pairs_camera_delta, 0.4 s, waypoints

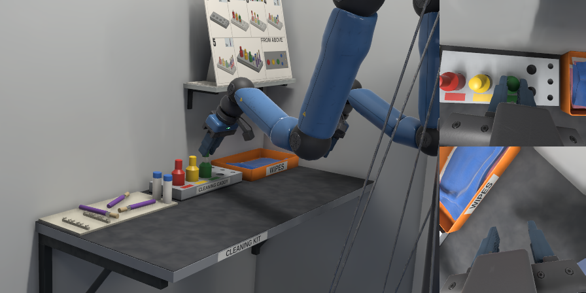R 309 13 2033, -37 82 44, 91 22 36, 50. L -37 9 1882, -43 73 53, 68 -12 72, 20. Base. Camera 517, 5 -98 -21

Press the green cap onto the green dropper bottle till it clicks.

R: position x=+0 y=+0 z=+0 | L: position x=-1 y=+6 z=+2 rotation rx=+0.0 ry=-0.2 rz=+0.4 grip=-20 | base forward=+0 left=+0 turn_left=+0.0
